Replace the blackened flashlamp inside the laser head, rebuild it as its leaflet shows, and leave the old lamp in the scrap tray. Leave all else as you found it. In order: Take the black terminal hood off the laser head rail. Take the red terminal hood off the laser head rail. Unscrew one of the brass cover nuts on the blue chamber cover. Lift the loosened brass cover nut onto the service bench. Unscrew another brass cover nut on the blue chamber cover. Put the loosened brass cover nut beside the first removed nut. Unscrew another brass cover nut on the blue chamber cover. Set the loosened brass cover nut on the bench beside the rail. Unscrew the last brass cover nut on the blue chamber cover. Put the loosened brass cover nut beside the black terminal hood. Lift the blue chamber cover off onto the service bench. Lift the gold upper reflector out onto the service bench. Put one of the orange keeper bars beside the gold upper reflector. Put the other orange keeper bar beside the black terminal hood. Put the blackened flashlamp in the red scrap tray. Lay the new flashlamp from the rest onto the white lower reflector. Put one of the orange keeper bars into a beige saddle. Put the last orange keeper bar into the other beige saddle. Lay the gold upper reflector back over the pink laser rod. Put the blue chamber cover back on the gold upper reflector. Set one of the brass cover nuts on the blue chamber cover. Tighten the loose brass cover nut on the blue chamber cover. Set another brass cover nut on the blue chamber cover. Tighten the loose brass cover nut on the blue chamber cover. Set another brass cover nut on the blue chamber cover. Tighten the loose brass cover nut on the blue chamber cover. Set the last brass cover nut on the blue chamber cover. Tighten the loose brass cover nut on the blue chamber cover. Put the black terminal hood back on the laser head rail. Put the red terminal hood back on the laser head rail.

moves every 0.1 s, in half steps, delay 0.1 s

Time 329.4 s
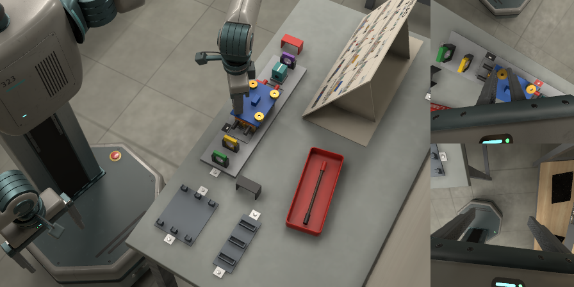C559 R392795365500600500430500429128e322740319 L496812467500600500511500599024e506749552

L498498502500652500500
L498498502500652500500
Re500502500 L498498502500652500500e502498496
L498498502500652500500
L498498502500652500500
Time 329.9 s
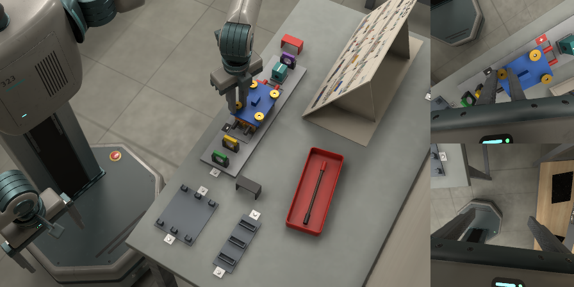C559 R392795365500600500430500429128e322740319 L496812467500600500592500538024e506749551

L498498502500652500500
L498498502500652500500
L498498502500652500500e502500494
L498498502500652500500
L498500502500652500500
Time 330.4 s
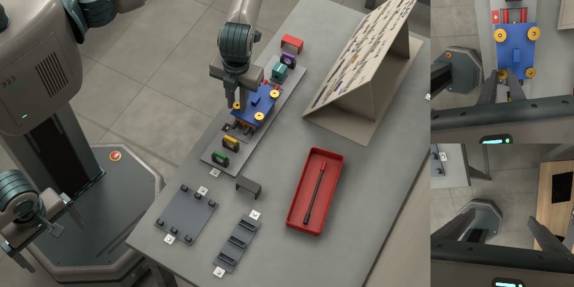C559 R392795365500600500430500429128e322740319 L496812467500600500578500437024e507749551

L498500502500652500500
L500500502500652500500e500500496
L500500502500652500500
L500500502500652500500
L500500502500652500500
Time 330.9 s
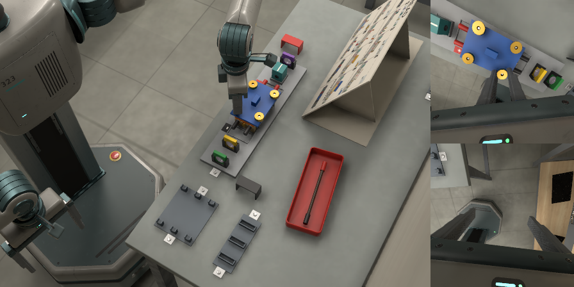C559 R392795365500600500430500429128e322740319 L496812467500600500483500401024e507750551

L500500502500652500500e500500498
L500500502500652500500
L500500502500630500500
L500500502500586500500
hold
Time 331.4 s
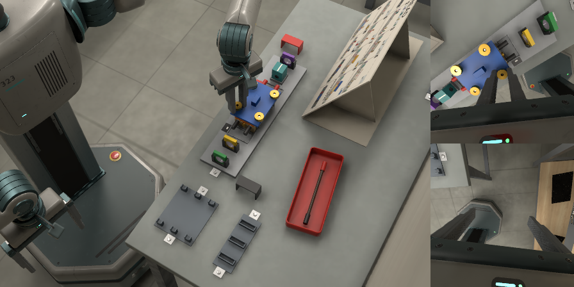C559 R392795365500600500430500429128e322740319 L496812467500600500409500458024e507750551

hold
hold
hold
L498498502500500500500
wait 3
L498498502500500500500
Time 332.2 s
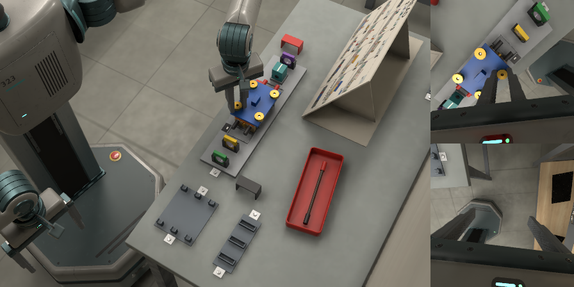C559 R392795365500600500430500429128e322740319 L496812467500600500407500464024e507750551

hold
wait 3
L498498502500454500510
L498498502500410500500
L498498500500372500500
L498498500500358500500
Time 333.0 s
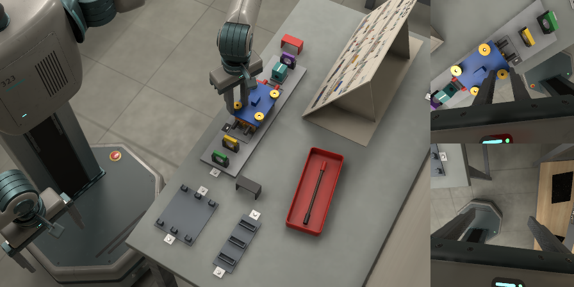C559 R392795365500600500430500429128e322740319 L496812468500600500426500432034e507750551

L498500500500352500500e504498496
L498500500500350498500
L498498500500348498500
L498498500500348500500
Re502504500 L498498500500348500500e502496498
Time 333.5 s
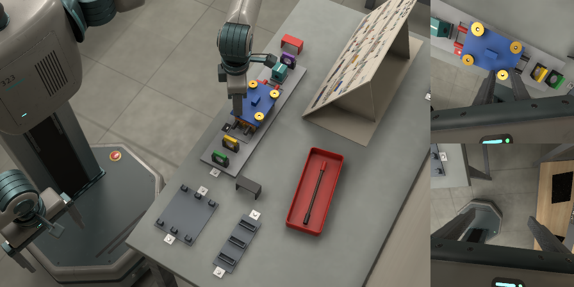C559 R392795365500600500430500429128e322740319 L496813467500600500522500402034e507750551

L498498500500348500500
L498498500500348500500
L498496500500348500500
L498498500500348500500
Re502502500 L498498502500348500500e500496498
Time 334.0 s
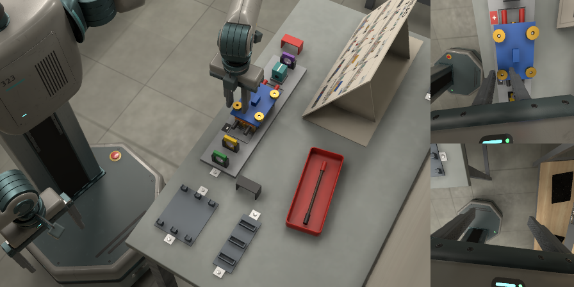C559 R392795365500600500430500429128e322740319 L496813467500600500596500473034e507750551

L498498500500348500500
L498498500500348500500
L498498500500348500500
L498498502500348500500
Re502502500 L498498502500348500500e500496498
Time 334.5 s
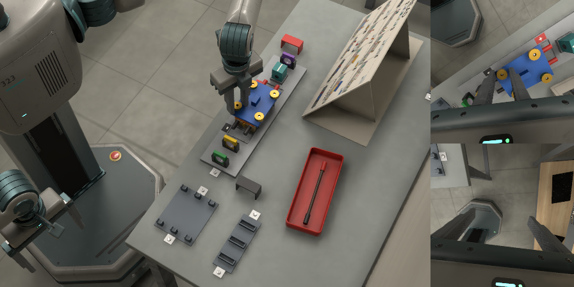C559 R392795365500600500430500429128e322740319 L496813467500600500570500571034e506750551

L498498500500348500500
L498498500500348500500
L496498500500348500500
L498498500500348500500
L498498500500348500500e500496498
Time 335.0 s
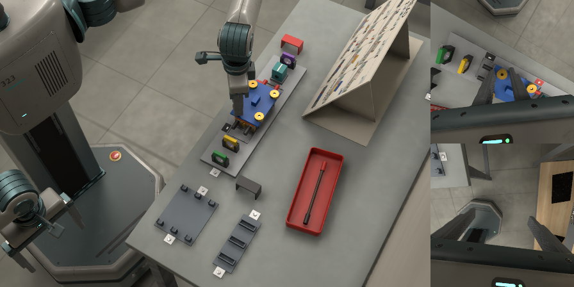C559 R392795365500600500430500429128e322740319 L496812467500600500471500596034e507749551

L498498502498350500500
L498498500498408500500
L496498502500500500500
L498498500500584500479
L498498500500632500500
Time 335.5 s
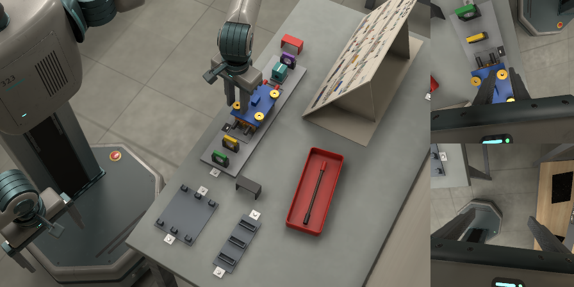C559 R392795365500600500430500429128e322740319 L496812467500600500434500575024e506749552

L498500502500648500500e500500496
L498500502500652500500
L498500502500652500500
L498500502500652500500
Re500502500 L498500502500652500500e502500496
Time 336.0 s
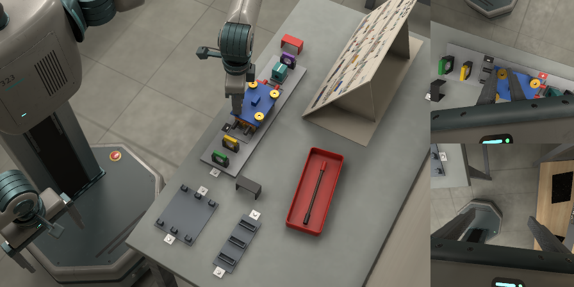C559 R392795365500600500430500429128e322740319 L496813467500600500532500595024e506750552

L498500502500652500500
L498500502500652500500
L498500502500652500500
L498500502500652500500e500500498
L498500502500652500500
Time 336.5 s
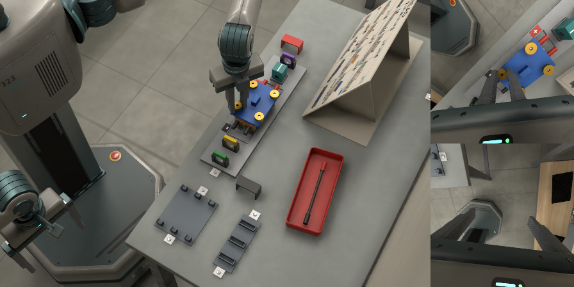C559 R392795365500600500430500429128e322740319 L496813467500600500598500518024e507750551

L498500502500652500500
L498500504500652500500
L498500504500652500500e502502498
L498500504500652500500
L500500502500652500500
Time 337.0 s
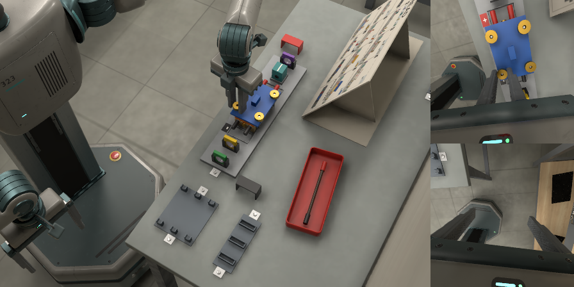C559 R392795365500600500430500429128e322740319 L496813467500600500563500422024e507750551

L500500502500652500500
L500500502500652500500e502500500
L500500502500652500500
L500500502500652500500
L500500502500652500500
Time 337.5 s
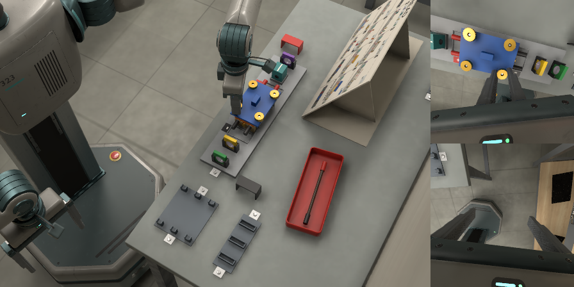C559 R392795365500600500430500429128e322739319 L496813467500600500462500407024e507750551

L500500502500652500500e502500500
L500500502500652500500
L500500502500652500500
L500500502500616500500
L500500500500528500500
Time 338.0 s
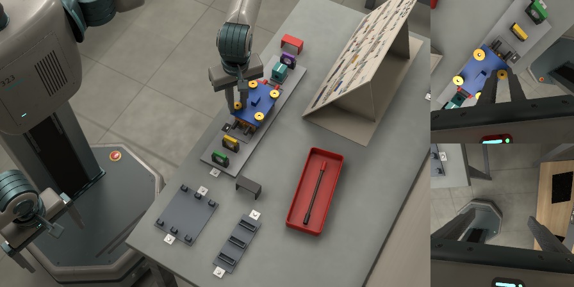C559 R392795365500600500430500429128e322740319 L496813467500600500403500478024e507750551

Re502504500 L498500500500440500510e502496498
L498500500500378500500
L498500500500354500500
L498498500500348500500
L498496500500348500500
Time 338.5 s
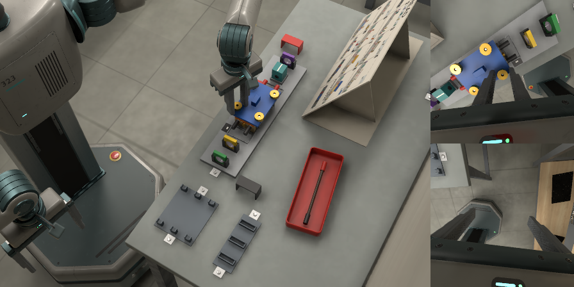C559 R392795365500600500430500429128e322740319 L496813467500600500431500427034e507750551

L498498502500348500500e502498498
L498498502500348500500
L498498502500348500500
L498498500500348500500
Re500502500 L498498500500348500500e502496496
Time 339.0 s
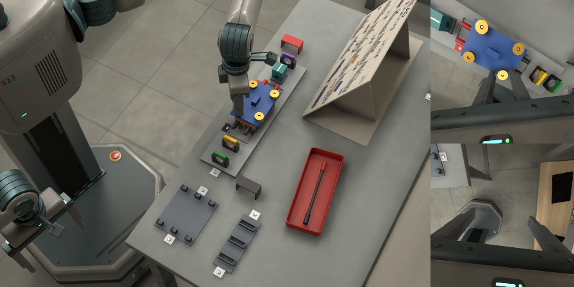C559 R392795365500600500430500429128e322740319 L496813467500600500531500405034e507750551

L498498500500348500500
L498498500500348500500
L498498500500348500500
L498498502500348500500
L498498502500348500500e500498496
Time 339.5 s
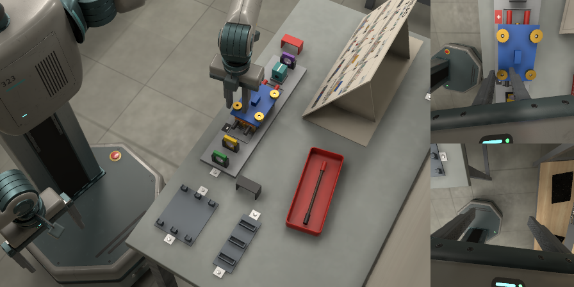C559 R392795365500600500430500429128e322740319 L496813467499600500598501481034e506750552

L498498500500348500500
L498498500500348500500
Re502504500 L496498500500350500500e502496496
L498498500500350500500
L498498500500348500500
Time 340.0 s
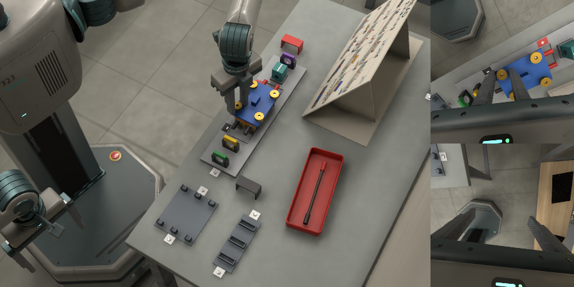C559 R392795365500600500430500429128e322740319 L496813467500600500564500577034e506749552

L498498500500348502500
L498498502500348502500e500498496
L498498502500348500500
L498498500500348500500
L496498500500348500500
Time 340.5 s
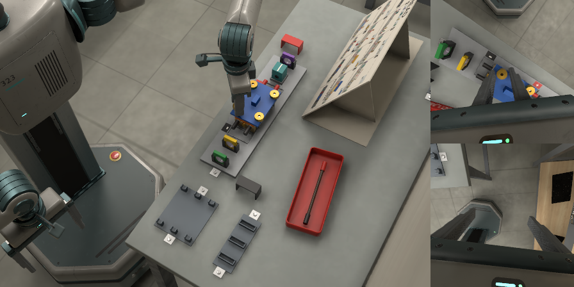C559 R392795365500600500430500429128e322739319 L496813467500600500464500593034e506749552

Re500502500 L496498500500356500500e502496498
L498498500500396500500
L498498500500442498500
hold
hold
